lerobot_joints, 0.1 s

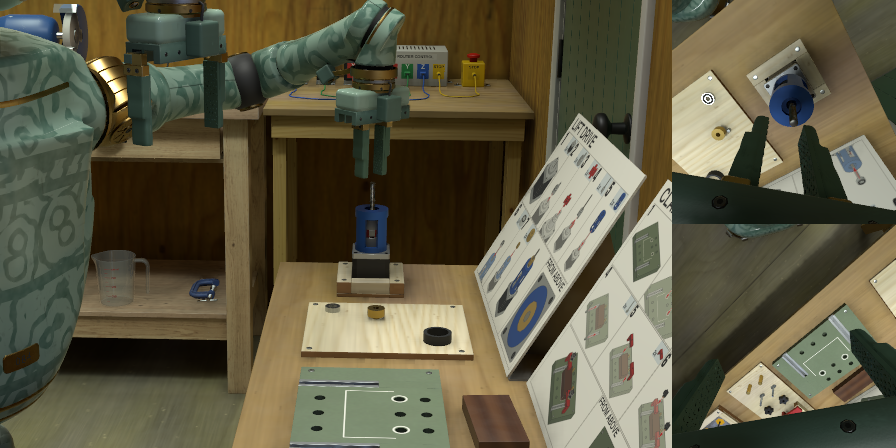R joints 141 9 -92 87 -91 118 -140, 411 17 338, 0 0 -100, 0 100 0, 110. L joints -30 85 63 108 152 -146 57, 368 514 191, -1 -1 -100, 28 96 -1, 28. Torso joints 245. Base. Camera 1180 -915 565, -50 82 -27, 85 52 1
{"right_j1.pos": 141.0, "right_j2.pos": 8.6, "right_j3.pos": -91.9, "right_j4.pos": 86.9, "right_j5.pos": -91.3, "right_j6.pos": 118.1, "right_j7.pos": -140.1, "right_grip.pos": 100, "left_j1.pos": -30.1, "left_j2.pos": 85.1, "left_j3.pos": 63.4, "left_j4.pos": 108.0, "left_j5.pos": 152.4, "left_j6.pos": -145.9, "left_j7.pos": 57.1, "left_grip.pos": 25, "t1.pos": 244.6, "forward.pos": 0.0, "left.pos": 0.0, "turn_left.pos": 0.0}

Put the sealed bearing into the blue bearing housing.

{"right_j1.pos": 141.0, "right_j2.pos": 8.5, "right_j3.pos": -91.9, "right_j4.pos": 86.8, "right_j5.pos": -91.3, "right_j6.pos": 118.1, "right_j7.pos": -140.1, "right_grip.pos": 100, "left_j1.pos": -30.7, "left_j2.pos": 86.7, "left_j3.pos": 61.9, "left_j4.pos": 112.3, "left_j5.pos": 150.5, "left_j6.pos": -140.6, "left_j7.pos": 59.1, "left_grip.pos": 25, "t1.pos": 244.6, "forward.pos": 0.0, "left.pos": 0.0, "turn_left.pos": 0.0}
